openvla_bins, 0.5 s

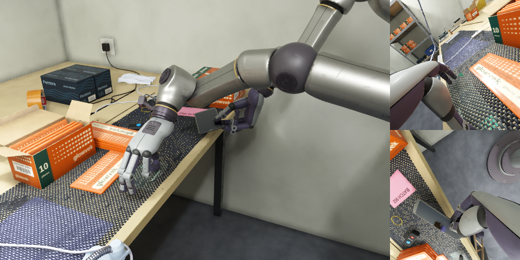R 73 -27 969, -95 31 10, 32 84 44, 0, tips 16 44 136, 23 57 138, 5 57 137, -11 28 71. L -129 118 766, -9 94 33, 42 -27 86, 106, tips 18 22 130, 27 -105 137, 6 -101 138, -11 -31 88. Camera 469, 0 -89 -45

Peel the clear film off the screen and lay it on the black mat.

128 128 129 128 128 128 0 128 128 128 128 128 128 128 128 128 128 128 128 126 129 124 128 128 128 219 126 109 134 128 129 129 128 128 128 128 128 128
